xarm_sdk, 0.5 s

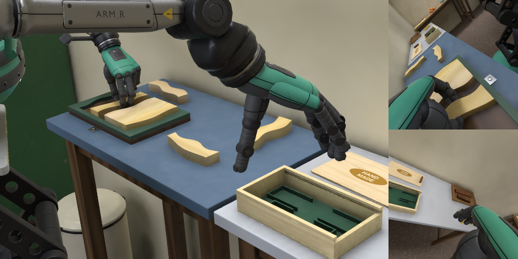R 413 -420 269, 0 0 -100, 100 0 0, 96, tips 15 -12 123, 21 106 124, 4 106 125, -13 107 122, -28 104 102. L 332 439 37, 0 -3 -100, -31 95 -2, 26, tips 15 -25 124, 23 -67 125, 7 -67 125, -10 -42 56, -22 -41 51. Base. Camera 132 -1086 638, 22 88 -41, 96 -28 -8
right.set_servo_cartesian([413.0, -419.7, 269.0, -180.0, 0.0, 90.0])
right.set_gripper_position(850)
right.move_thumb(14.9, -12.0, 123.1)
right.move_index(21.1, 105.6, 124.2)
right.move_middle(3.9, 106.3, 125.3)
right.move_ring(-12.5, 106.7, 121.6)
right.move_little(-28.2, 104.3, 102.2)
left.set_servo_cartesian([332.0, 438.9, 36.6, -178.6, -0.7, -162.0])
left.set_gripper_position(234)
left.move_thumb(14.8, -25.3, 124.1)
left.move_index(23.3, -66.9, 125.3)
left.move_middle(6.5, -66.7, 124.9)
left.move_ring(-10.3, -41.9, 56.1)
left.move_little(-21.8, -41.4, 51.1)
base.move(0.0, 0.0, 0.0)

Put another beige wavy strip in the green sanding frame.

right.set_servo_cartesian([413.0, -419.8, 269.0, -180.0, 0.0, 90.0])
left.set_servo_cartesian([332.8, 437.0, 41.5, -167.1, 0.4, -162.1])
left.set_gripper_position(289)
left.move_thumb(14.4, -21.6, 123.9)
left.move_index(23.6, -70.5, 125.4)
left.move_middle(6.4, -70.5, 124.9)
left.move_ring(-10.0, -41.7, 56.2)
left.move_little(-21.1, -41.0, 51.5)
base.move(0.2, -0.1, 0.0)
